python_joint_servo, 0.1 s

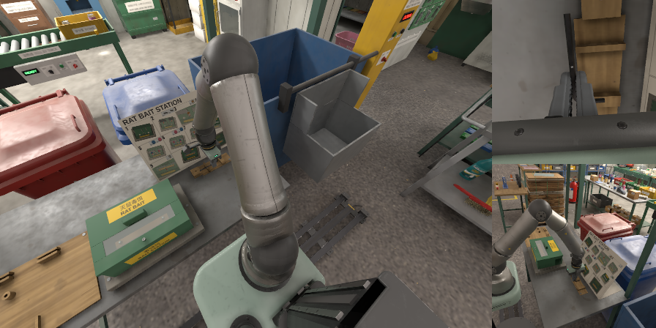R joints 16 35 10 115 -11 33 -88, 487 -62 47, -4 0 -100, 100 0 -4, 5. Torso joints 528. Base. Camera -7 108 722, 48 -34 -80, -58 -82 0
arm.servo_j([0.282, 0.609, 0.178, 2.013, -0.196, 0.574, -1.538])
arm.gripper.move(0.005)
torso.move(0.528)
base.move(0.000, 0.000, 0.000)

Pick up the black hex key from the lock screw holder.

arm.servo_j([0.213, 0.544, 0.203, 2.026, -0.168, 0.702, -1.470])
arm.gripper.move(0.000)
